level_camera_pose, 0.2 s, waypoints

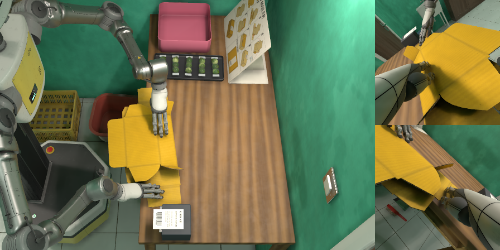R -157 1632 636, 1 100 -1, 96 0 27, 40, tips 31 105 101, 29 155 104, 5 168 107, -19 157 105. L -77 1595 1017, 0 100 9, -11 -9 99, 42, tips 30 -103 103, 30 -155 104, 5 -167 109, -19 -156 105. Base. Camera 2418, 3 85 52, 100 -4 0
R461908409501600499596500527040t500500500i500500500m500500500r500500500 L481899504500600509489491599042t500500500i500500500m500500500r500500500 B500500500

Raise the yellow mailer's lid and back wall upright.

R459911409492600498596508528026i500499500m500469525 L481901505499599516490484598028t499503503i496514513m503504505 B500500501
